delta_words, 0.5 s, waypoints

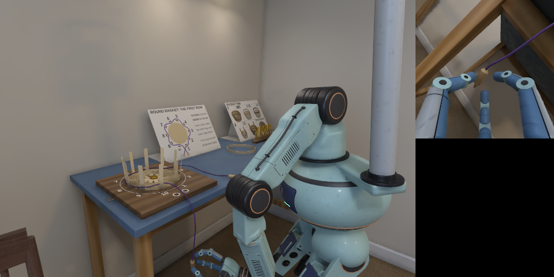R -37 623 703, -94 -7 33, 33 -36 87, 37, tips 0 -26 146, 23 13 147, -23 13 147. Base. Camera 1198, 0 23 97, 100 0 0

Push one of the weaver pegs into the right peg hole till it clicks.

R left 9 down 1 away 1 tipaway 1 tipleft 2 open 1t500500500i500500500m500500500 B500500500
